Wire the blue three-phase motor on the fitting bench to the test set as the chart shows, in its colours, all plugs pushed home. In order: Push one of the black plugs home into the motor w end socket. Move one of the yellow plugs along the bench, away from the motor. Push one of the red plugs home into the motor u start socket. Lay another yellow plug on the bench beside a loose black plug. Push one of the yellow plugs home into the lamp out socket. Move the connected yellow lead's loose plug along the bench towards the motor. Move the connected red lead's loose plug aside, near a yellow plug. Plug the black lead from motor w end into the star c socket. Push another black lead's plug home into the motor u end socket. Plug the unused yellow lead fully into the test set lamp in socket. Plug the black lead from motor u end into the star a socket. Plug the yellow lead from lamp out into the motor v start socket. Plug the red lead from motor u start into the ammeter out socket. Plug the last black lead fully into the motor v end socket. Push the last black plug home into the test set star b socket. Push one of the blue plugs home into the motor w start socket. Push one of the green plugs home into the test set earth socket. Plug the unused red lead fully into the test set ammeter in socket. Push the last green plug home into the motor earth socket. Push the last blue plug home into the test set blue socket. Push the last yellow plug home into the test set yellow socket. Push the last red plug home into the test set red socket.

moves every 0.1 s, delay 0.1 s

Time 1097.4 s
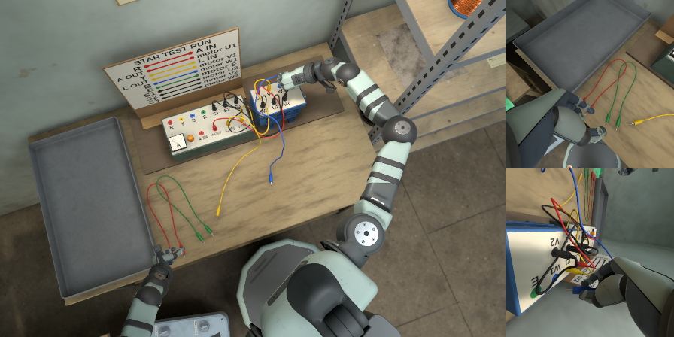C577 R524810400462573557416499445000t507531604i514548606m505538553r492536547e599756332 L440814257556565551576435500017t513481604i513440605m505463562r492466556e432718182

hold
hold
hold
hold
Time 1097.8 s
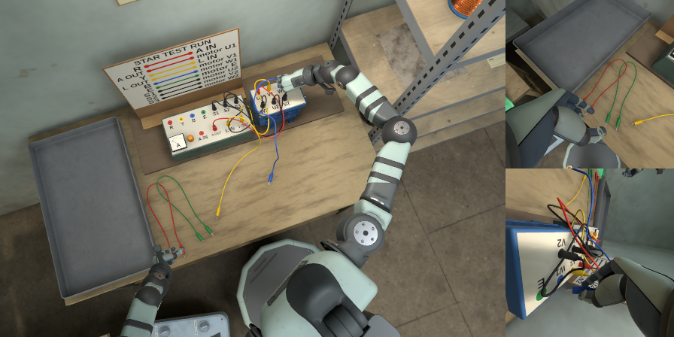C577 R524812400462572558417500445000t508530605i514548606m505538553r492536547e599756332 L440814257556565551576435500017t513481604i513440605m505463562r492466556e432718182

hold
R500498499
R499498499501500500500
R499498498
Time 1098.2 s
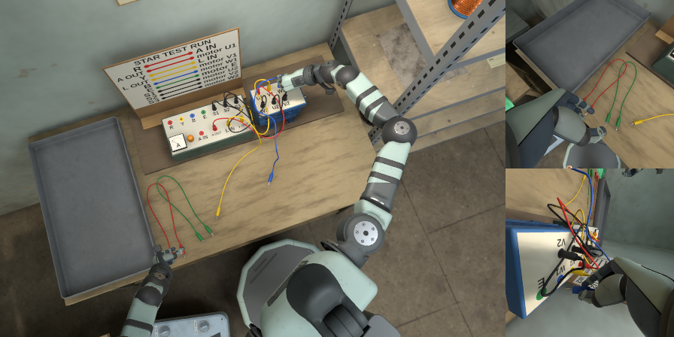C577 R524812400462572558417500445000t508530605i514548606m505538553r492536547e599756332 L440814257556565551576435500017t513481604i513440605m505463562r492466556e432718182

hold
hold
hold
hold
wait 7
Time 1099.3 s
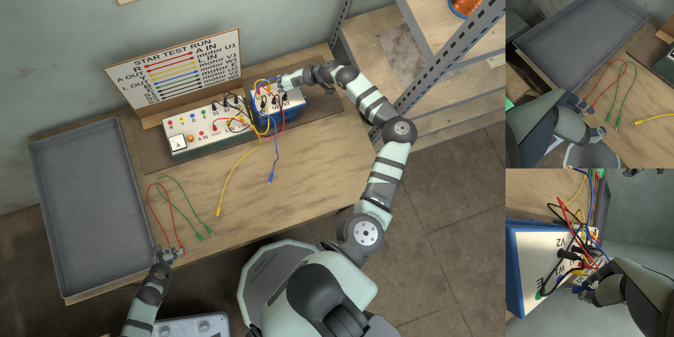C577 R524811400462572558417500445000t509530605i514548606m505538553r492536547e599756332 L440814257556565551576435500017t513481604i513440605m505463562r492466556e432718182

hold
hold
hold
hold
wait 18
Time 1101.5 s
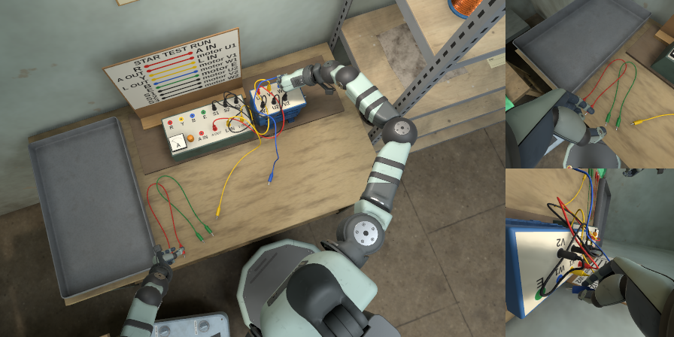C577 R524811400462572558417500445001t509530605i514548606m505538553r492536547e599756332 L440814257556565551576435500017t513481604i513440605m505463562r492466556e432718182

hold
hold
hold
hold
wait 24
